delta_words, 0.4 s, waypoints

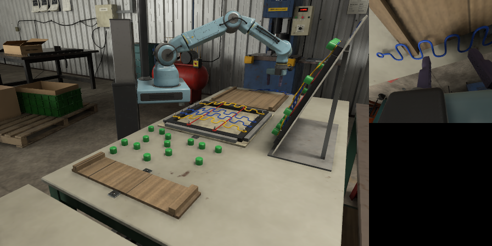R 549 315 1456, 0 100 -2, -73 1 68, 60. Base. Camera 375, 0 36 93, 100 0 0

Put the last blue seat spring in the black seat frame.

R left 1 down 34 tipaway 0 B500500500
